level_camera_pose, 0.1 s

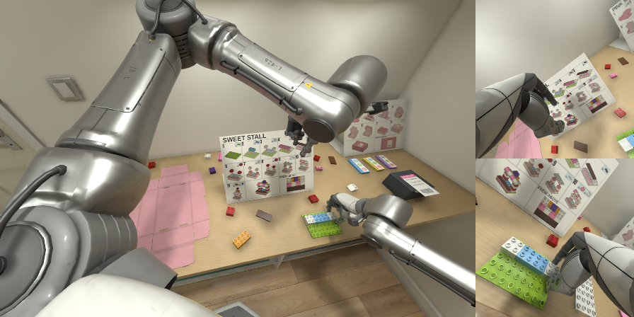R 384 609 342, 0 100 0, -15 0 99, 18, tips 15 26 133, 16 73 136, 7 48 67, -12 47 60. L 185 295 389, 0 100 0, 17 0 -98, 22, tips 14 -24 134, 16 -77 135, 7 -47 80, -11 -44 71. Base. Head 29 41. Camera 638, 0 66 75, 100 0 0
R596652336500600500485500599018t500500500i500500500m500500500r500500500 L546574347500600500517500402022t500500500i500500500m500500500r500500500 B500500500 E500500

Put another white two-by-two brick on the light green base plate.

R596652336500600500485500599025t499496500i500506500m500499506r501497506
